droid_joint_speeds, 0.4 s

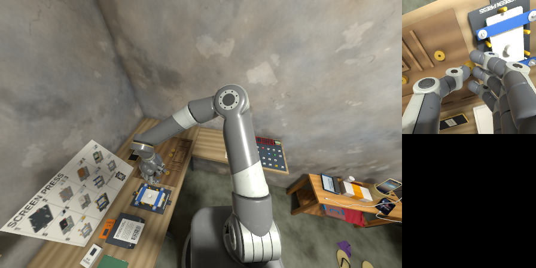R joints 0 52 65 112 -72 64 -67, 370 392 105, -4 4 -100, -79 61 6, 2, tips 0 -10 175, 30 9 177, 0 16 179, -30 9 177. Torso joints 763. Base. Camera 19 153 831, 67 -3 -74, -5 -100 0

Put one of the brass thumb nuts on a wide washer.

[-0.23, 0.15, 0.08, -0.27, -0.12, 0.36, -1.86, 1.00, 0.000, 0.000, 0.000, 0.000, 0.000, 0.000, 0.000, 0.000, 0.000, 0.000, 0.000, 0.000, 0.000, 0.000, 0.000, 0.000]
